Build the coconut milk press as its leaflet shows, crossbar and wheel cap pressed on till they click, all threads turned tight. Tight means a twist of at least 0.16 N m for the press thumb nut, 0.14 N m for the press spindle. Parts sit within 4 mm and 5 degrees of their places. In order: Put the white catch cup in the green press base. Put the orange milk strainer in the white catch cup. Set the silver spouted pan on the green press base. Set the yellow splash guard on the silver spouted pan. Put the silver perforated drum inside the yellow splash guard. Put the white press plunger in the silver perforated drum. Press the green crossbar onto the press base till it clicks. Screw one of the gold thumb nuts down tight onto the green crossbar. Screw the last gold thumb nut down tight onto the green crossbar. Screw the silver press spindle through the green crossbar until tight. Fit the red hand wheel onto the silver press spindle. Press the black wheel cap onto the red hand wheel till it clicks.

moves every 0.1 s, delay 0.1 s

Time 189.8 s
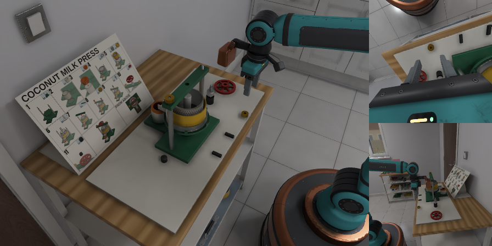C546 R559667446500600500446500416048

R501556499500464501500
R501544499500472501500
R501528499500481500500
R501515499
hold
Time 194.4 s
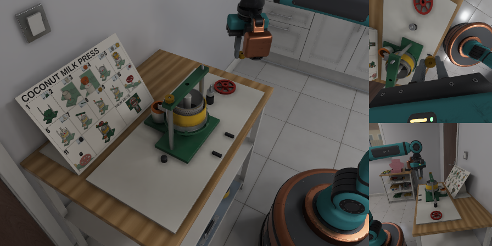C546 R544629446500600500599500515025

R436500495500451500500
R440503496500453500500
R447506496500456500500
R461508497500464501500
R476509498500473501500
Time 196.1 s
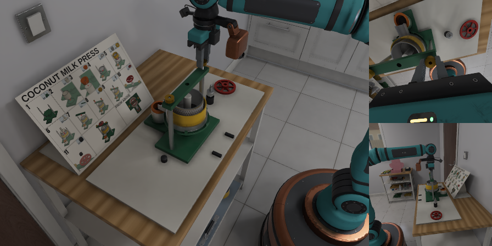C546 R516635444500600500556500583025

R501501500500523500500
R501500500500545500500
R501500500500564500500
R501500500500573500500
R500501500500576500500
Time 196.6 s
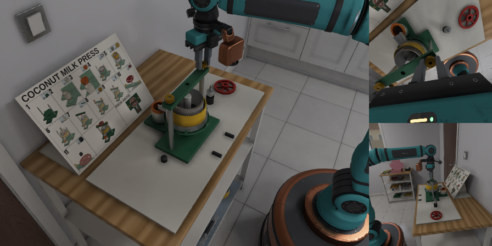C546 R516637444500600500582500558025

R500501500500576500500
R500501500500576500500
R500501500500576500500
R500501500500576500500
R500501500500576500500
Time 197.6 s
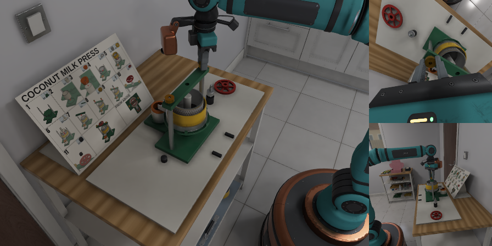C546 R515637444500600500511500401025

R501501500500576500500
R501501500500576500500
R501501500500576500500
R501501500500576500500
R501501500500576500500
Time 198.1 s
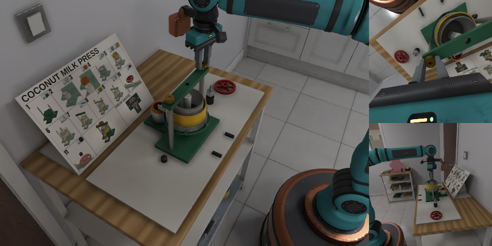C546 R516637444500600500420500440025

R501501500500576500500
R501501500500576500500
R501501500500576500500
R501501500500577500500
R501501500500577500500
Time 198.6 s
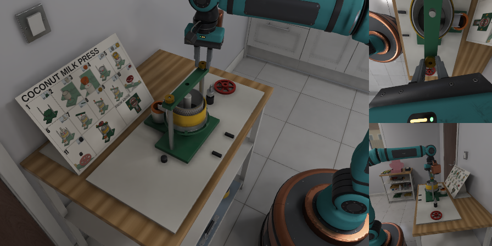C546 R516637444500600500408500539025

R501501500500577500500
R501501500500576500500
R501501500500572500500
R501501500500553500500
R501501500500531500500
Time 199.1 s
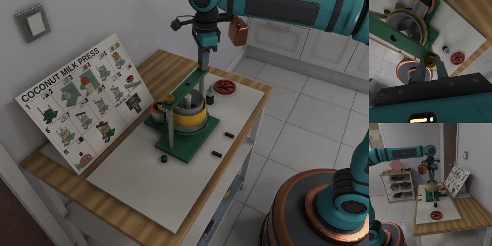C546 R516637444500600500486500599025

hold
hold
hold
hold
R501501500500478500512
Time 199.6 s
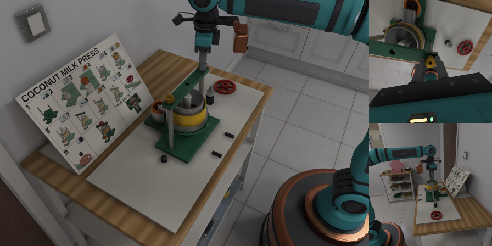C546 R516637444500600500513500599025

R501501500500455500500
R501500500500436500500
R502498500500429500500
R501497500500428500500
R501498500500427500500
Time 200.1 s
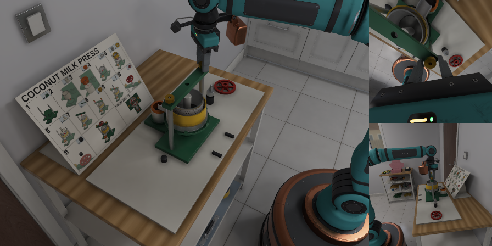C546 R516638444500600500459500591037

R501498500500427500500
R501498499500427501500
R501498499500427501500
R501498499500427501500
R502498500500427501500
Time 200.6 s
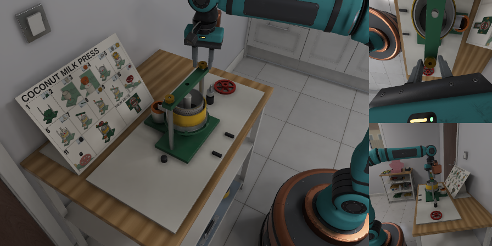C546 R516637444500600500401500514037

R502498500500427500500
R502498500500427500500
R501499500500427500500
R501499500500427501500
R501499500500427501500
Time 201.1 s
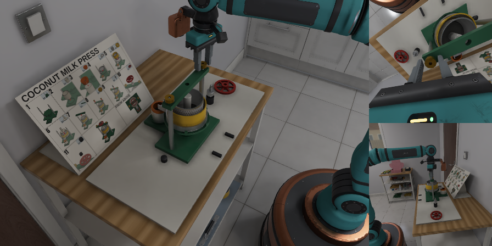C546 R516637444501600500435500424037

R501499500500427501500
R501499500500427500500
R501499500500427500500
R501499500500427500500
R502498500500427500500
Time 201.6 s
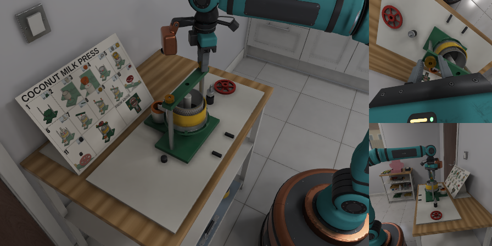C546 R516637444500600500530500404037

R502498500500427500500
R502499500500427500500
R501499500499427500500
R501499500500427499500
R501499500500427499500
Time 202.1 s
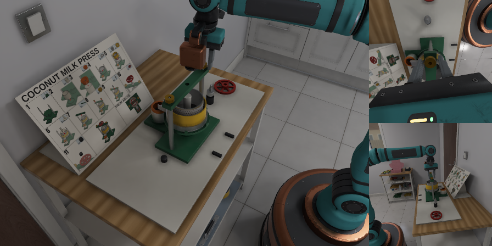C546 R516637444499600500597501474037

R501499500500427500500
R501499500500443500500
R501498500500465500500
R501498500500485500500
hold
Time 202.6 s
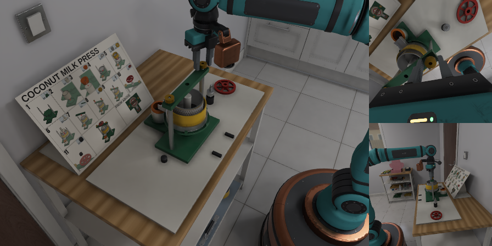C546 R516637444500600500582500557037

hold
R502499500
R502499500500507500463
R502499500500527500500
R501499500500548500500
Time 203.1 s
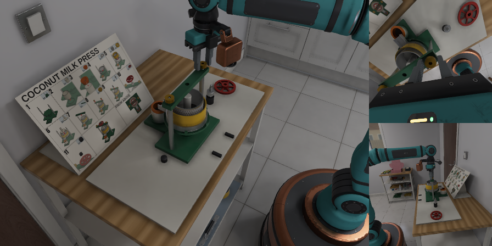C546 R516637444500600500581500558026

R501499500500564500500
R501499500500571500500
R501499500500573500500
R501499500500574500500
R501499500500573500500
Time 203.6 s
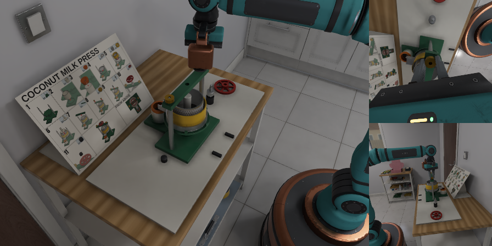C546 R516637444500600500597500475025

R501499500500573500500
R502499500500573500500
R502499500500573500500
R502499500500573500500
R502499500500573500500
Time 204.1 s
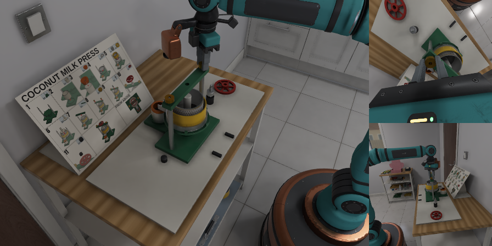C546 R516637444500600500531500405025

R502499500500573500500
R502499500500573500500
R502499500500573500500
R502499500500574500500
R502499499500574500500
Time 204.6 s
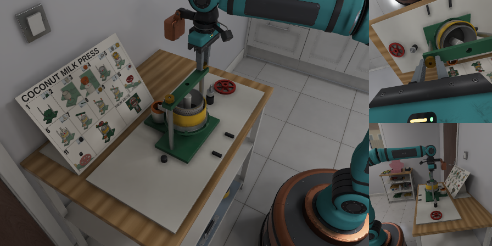C546 R516637444500600500436500423025

R501499499500573500500
R501499499500573500500
R501499499500573500500
R501499499500573500500
R501499500500573500500
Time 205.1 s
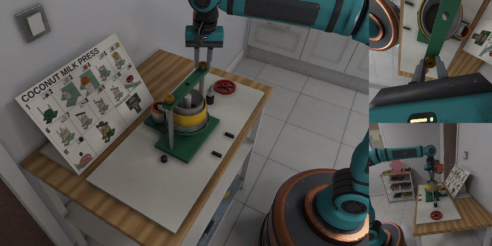C546 R516637444500600500401500513025

R501499500500573500500
R501499500500573500500
R501499500500573500500
R501499499500573500500
R501499499500571500500
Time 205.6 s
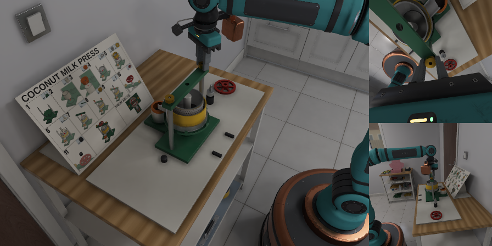C546 R516637444500600500458500591025

R501499499500553500500
R501499499500531500500
hold
R501499500500504500500
hold
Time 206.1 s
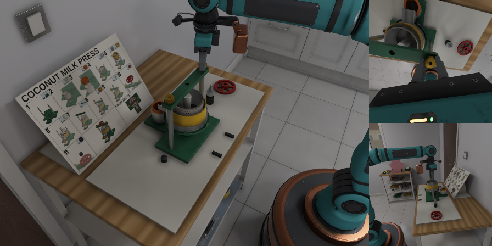C546 R516637444500600500513500599025

hold
hold
R501499500500477500512
R501499500500455500500
R501499500500435501500
R502499499500429501500
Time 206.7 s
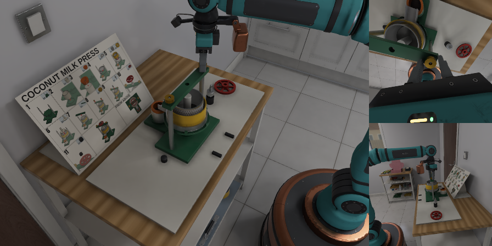C546 R516638444501600500497500600037

R502498499500427501500
R502498499501427500500
R501499500501426500500
R501499500501426500500
R501499500500426501500
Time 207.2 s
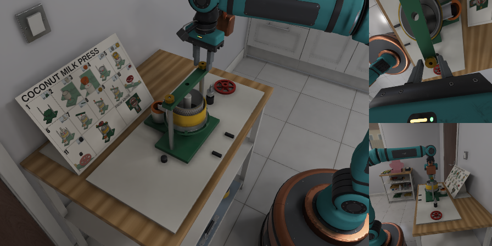C546 R516637444500600500414500552037

R501499500500427501500
R502499500500427501500
R502499500500427500500
R502498500500427500500
R501498500500427500500
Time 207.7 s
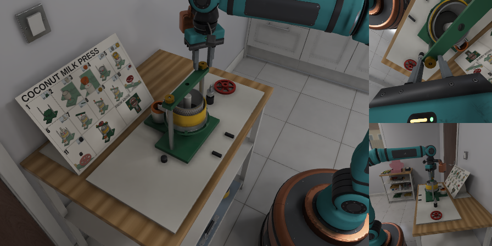C546 R516638444500600500411500455037

R501499500500427501500
R501499500500426501500
R502499500500426501500
R502498500500426500500
R501499500500427500500
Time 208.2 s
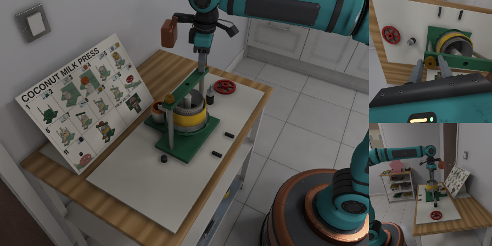C546 R516637444500600500491500400037

R501499500500427500500
R501499500500427500500
R502499500500427500500
R502498500500426500500
R501499500500426499500
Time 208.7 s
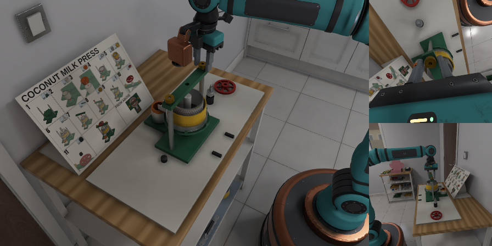C546 R516637444500600500580500439037

R501499500500426499500
R501499500500427499500
R501499500500428500500
R501498500500443500500
R501498500500465500500
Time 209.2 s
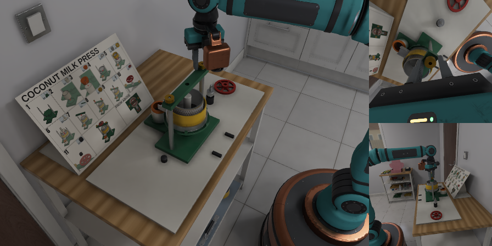C546 R516638444501600500594499535037

hold
hold
R502499499500499500500
hold
hold
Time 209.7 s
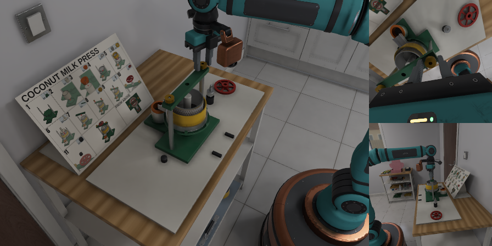C546 R516637444501600500578499562037

R501499500500523500463
R501499500500545500500
R501499500500565500500
R501499500500571500500
R501499500500573500500
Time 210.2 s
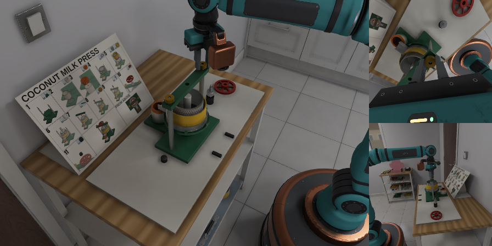C546 R516637444501600500595499531025

R501499500500573500500
R501499500500573500500
R501499500500573500500
R501499500500574500500
R501499500500574500500
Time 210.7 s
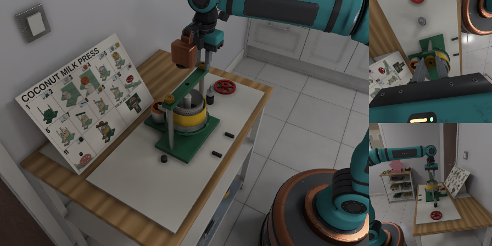C546 R515638444500600499577499436025

R502499500500574500500
R502499500500573500500
R502499500500573500500
R502499500500573500500
R502499500500573500500
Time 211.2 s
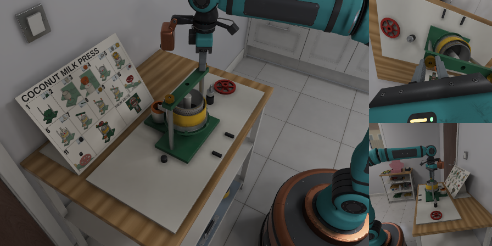C546 R515638444500600499486499401025

R502499500500573500500
R502499499500574500500
R502499499500574500500
R502499499500574500500
R502499499500573500500
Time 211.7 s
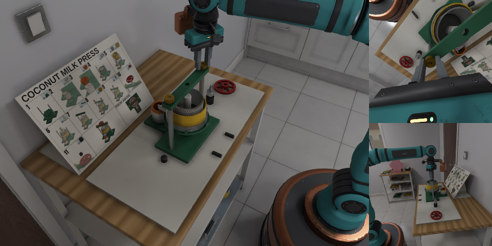C546 R515638444499600500409499459025

R501499499500573500500
R501499499500573500500
R501499499500573500500
R501499499500573500500
R501499499500574500500
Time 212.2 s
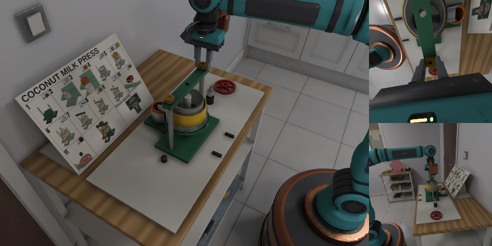C546 R516638444500600501417499555025

R501499499500574500500
R501499499500573500500
R501499499500557500500
R500499499500535500500
hold
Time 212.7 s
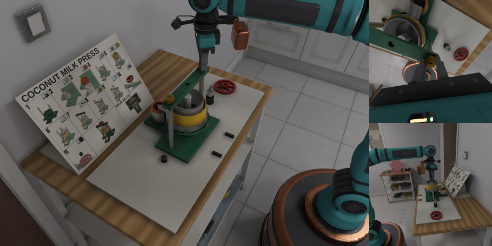C546 R516638444500600501500499600025

hold
R500499500500501500500
hold
hold
R500499500500477500512
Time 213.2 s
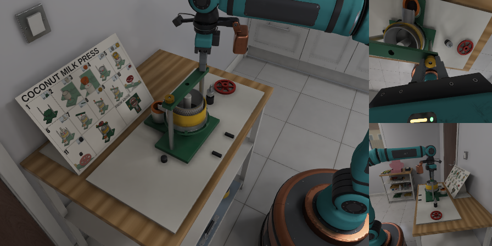C546 R516638444501600500514500599025

R500499500500455500500
R500499500500435500500
R501499500500428500500
R502498499500427500500
R502498499500427500500
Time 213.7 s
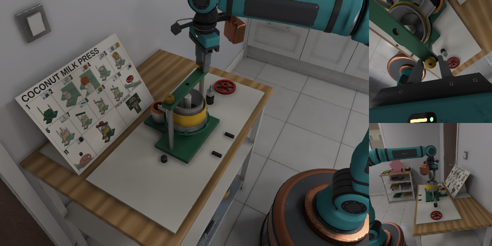C546 R516638444500600500450500586037

R502498499500427500500
R501499500500427500500
R501499500500426500500
R501499500500426501500
R501498500500426501500
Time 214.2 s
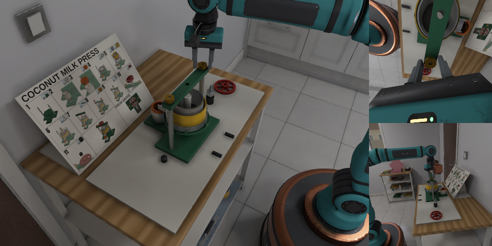C546 R516638444501600500400501504037

R502498500500427501500
R501499500500427500500
R501499500500427500500
R501499500500427500500
R502499500500427501500
